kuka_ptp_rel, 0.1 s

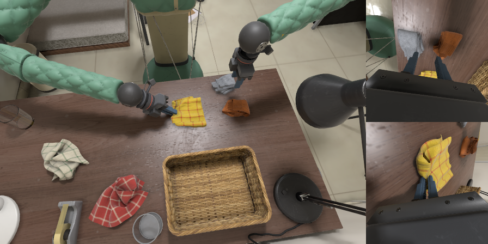R joints 73 46 -98 117 -96 35 -110, 638 -5 20, 5 70 -71, 5 71 70, 7. L joints 98 62 -109 132 85 -78 -21, 568 259 122, 0 0 -100, 100 0 0, 43. Torso joints 589. Base. Camera 997 16 740, -40 2 -92, 9 100 -1

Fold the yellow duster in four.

R: GRIP(8.0)
